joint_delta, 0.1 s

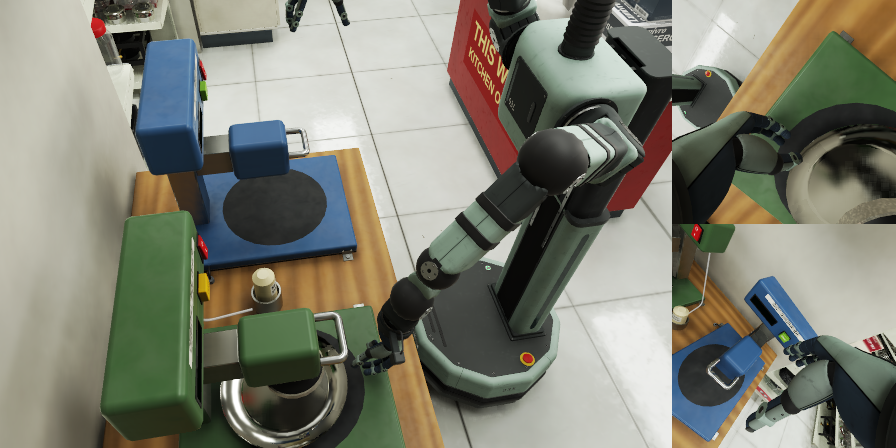R joints 157 -2 40 62 56 -49 -24, 553 -69 459, 0 0 -100, 100 0 0, 81, tips 13 -10 103, 18 89 104, 3 90 105, -11 90 102. L joints 130 29 -8 91 5 -19 149, 559 424 56, 80 0 -60, 60 -1 80, 25, tips 15 -32 105, 20 -69 105, 5 -70 105, -9 -34 56. Torso joints 779. Camera 667 824 950, -10 -63 -77, -99 16 0

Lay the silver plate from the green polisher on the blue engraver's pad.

R499499499499500500500500 L459498520460495498507501t500500500i500500500m500500500r500500500
